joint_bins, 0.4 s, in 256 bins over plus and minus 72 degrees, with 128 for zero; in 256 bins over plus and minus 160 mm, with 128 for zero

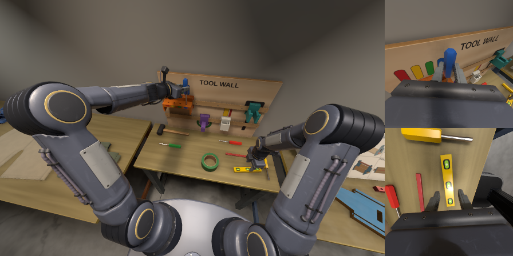R joints -5 41 -20 110 -15 28 82, 430 -264 833, 0 0 -100, -98 -18 0, 45. L joints -2 22 -3 96 82 21 -112, 646 158 1172, 81 -47 -34, -51 -86 -1, 25. Torso joints 537. Base. Camera 50 13 1548, 64 11 -76, 17 -99 0

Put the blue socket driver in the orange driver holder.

128 128 128 128 128 128 128 104 129 129 129 129 132 128 123 1 128 128 128 128
